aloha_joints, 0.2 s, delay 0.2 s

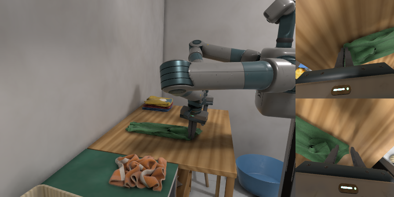R joints 103 25 -122 136 -105 64 0, 411 -96 808, 6 2 -100, -92 -38 -7, 50. L joints 93 31 -117 133 -117 53 8, 429 42 782, 7 -32 -94, 98 -16 13, 4. Torso joints 633. Base. Camera 333 1152 1254, 28 -93 -24, -96 -30 1
[1.619, 0.543, -2.038, 2.318, -2.040, 0.929, 0.148, 0.03, 1.804, 0.435, -2.121, 2.374, -1.832, 1.108, 0.000, 0.39, 0.633, 0.000, 0.000, 0.000]

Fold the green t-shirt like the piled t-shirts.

[1.608, 0.561, -2.034, 2.317, -2.046, 0.909, 0.147, 0.03, 1.754, 0.403, -2.132, 2.350, -1.884, 1.113, 0.031, 0.39, 0.633, 0.000, 0.000, 0.001]
